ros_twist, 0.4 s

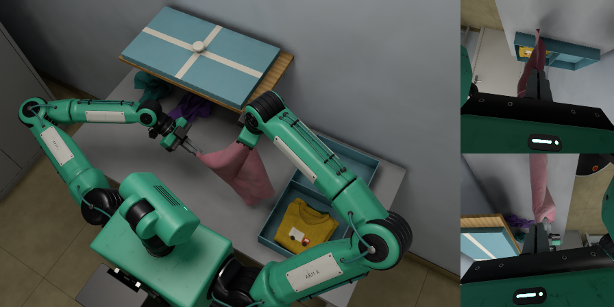R 411 -52 491, 10 33 -94, -99 -6 -12, 2. L 396 146 265, 4 -76 -65, 100 4 1, 2. Base. Camera -96 -393 1452, 39 32 -86, 52 -85 -8

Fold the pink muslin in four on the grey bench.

right_twist: {linear: {x: -0.015, y: -0.025, z: -0.048}, angular: {x: 0.15, y: 0.10, z: -0.04}}
right_gripper: {position: 0.000}
left_twist: {linear: {x: -0.004, y: 0.073, z: 0.080}, angular: {x: 0.47, y: 0.02, z: -0.09}}
left_gripper: {position: 0.000}
cmd_vel: {linear: {x: 0.000, y: 0.000}, angular: {z: 0.000}}
